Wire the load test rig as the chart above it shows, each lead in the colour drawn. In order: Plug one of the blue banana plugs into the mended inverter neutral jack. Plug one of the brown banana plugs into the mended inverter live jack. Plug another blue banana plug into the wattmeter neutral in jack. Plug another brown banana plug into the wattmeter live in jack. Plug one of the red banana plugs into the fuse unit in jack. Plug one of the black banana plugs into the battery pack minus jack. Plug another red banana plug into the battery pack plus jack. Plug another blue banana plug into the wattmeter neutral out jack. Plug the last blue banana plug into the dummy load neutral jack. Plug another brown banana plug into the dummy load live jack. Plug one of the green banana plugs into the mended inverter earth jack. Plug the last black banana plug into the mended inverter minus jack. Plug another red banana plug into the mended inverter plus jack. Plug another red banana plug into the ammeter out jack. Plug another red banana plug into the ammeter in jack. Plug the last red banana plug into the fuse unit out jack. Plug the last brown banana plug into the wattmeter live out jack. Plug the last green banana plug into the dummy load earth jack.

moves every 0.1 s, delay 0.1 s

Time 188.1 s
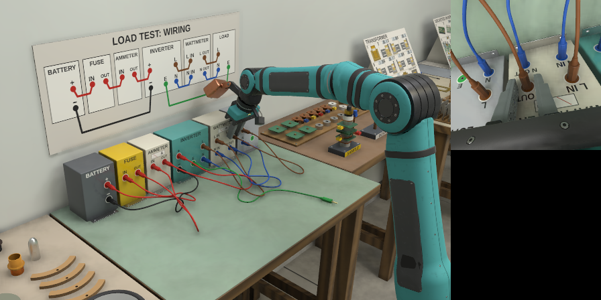C525 R506666636470591529431500428024

R536475465501526501500
R540486462500539500500
R540497462500547500500
R539503464499551499500
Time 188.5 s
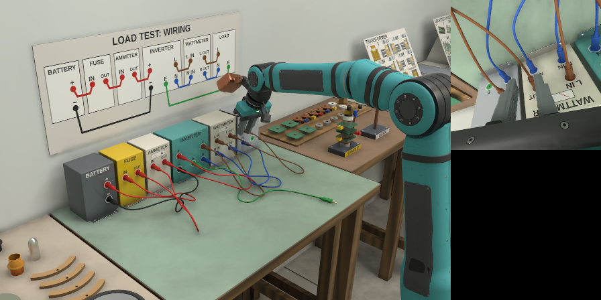C525 R517660626478591535415499448024

R538505464498552499500
R538506464497552499500
R539506464497552499500
R538507463497553500500
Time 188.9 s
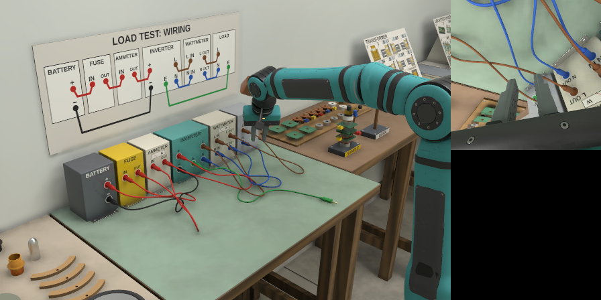C525 R528662615499592539400499499024

R538506462498553500500
R538507461499553499500
R538507461500553499500
R537508461501553497500
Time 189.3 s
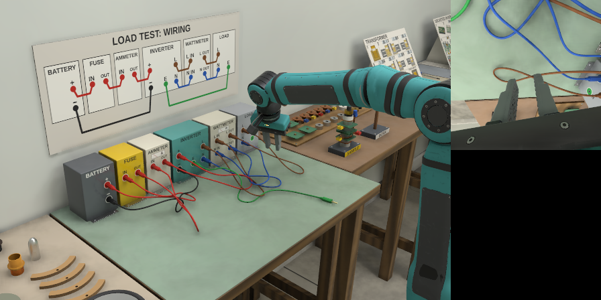C525 R540664604518593532414499552024

R537508460502552496500
R536509460502552494500
R535510460502552492500
R535511459502552490500
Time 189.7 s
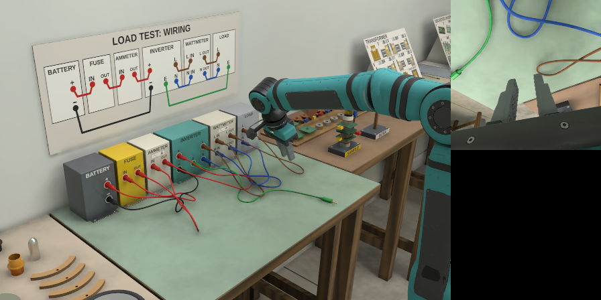C525 R551667593536591519454499589024

R535511459501552489500
R537513455500552489500
R541515451498552490500
R542517449497548492500
